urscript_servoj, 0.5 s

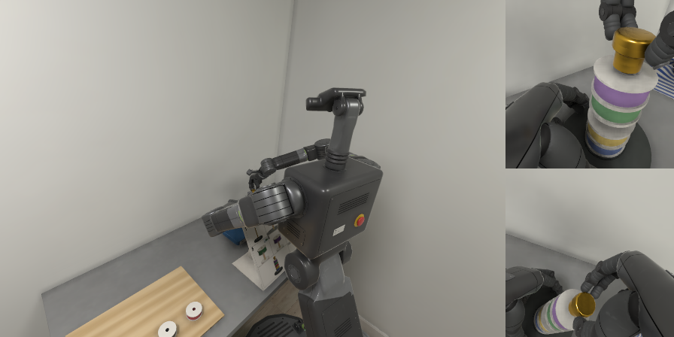R joints 88 27 -108 92 48 -64 88, 550 -98 160, -1 1 -100, 99 -11 -1, 31, tips 15 24 124, 23 70 125, 6 70 125, -10 42 56, -22 42 51. L joints 50 13 -80 58 59 -14 50, 553 -75 28, -5 -67 -74, -99 14 -6, 89, tips 15 5 124, 24 -99 126, 7 -99 125, -10 -40 66, -21 -39 59. Torso joints 395. Base. Camera -401 576 828, 75 -52 -41, -54 -84 6
servoj([1.5285, 0.4703, -1.8899, 1.6079, 0.8338, -1.1134, 1.5353]) # right
rq_move(173) # right
set_thumb([0.015, 0.024, 0.124]) # right
set_index([0.023, 0.070, 0.125]) # right
set_middle([0.006, 0.070, 0.125]) # right
set_ring([-0.010, 0.042, 0.056]) # right
set_little([-0.022, 0.042, 0.051]) # right
servoj([0.8683, 0.2257, -1.3901, 1.0101, 1.0245, -0.2414, 0.8756]) # left
rq_move(19) # left
set_thumb([0.015, 0.005, 0.124]) # left
set_index([0.024, -0.099, 0.126]) # left
set_middle([0.007, -0.099, 0.125]) # left
set_ring([-0.010, -0.040, 0.066]) # left
set_little([-0.021, -0.039, 0.059]) # left
set_torso([0.395])
set_base([0.000, 0.000, 0.0000])

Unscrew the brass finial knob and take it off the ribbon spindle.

servoj([1.4397, 0.1462, -1.7577, 1.1815, 1.0285, -1.7428, 2.2616]) # right
rq_move(156) # right
set_thumb([0.015, 0.020, 0.124]) # right
set_index([0.023, 0.074, 0.125]) # right
set_middle([0.006, 0.073, 0.125]) # right
set_ring([-0.010, 0.041, 0.064]) # right
set_little([-0.021, 0.038, 0.057]) # right
servoj([0.8579, 0.2231, -1.3818, 1.0060, 0.9994, -0.2342, 0.8787]) # left
rq_move(30) # left
set_thumb([0.008, 0.001, 0.124]) # left
set_index([0.024, -0.098, 0.125]) # left
set_middle([0.006, -0.098, 0.125]) # left
set_torso([0.394])
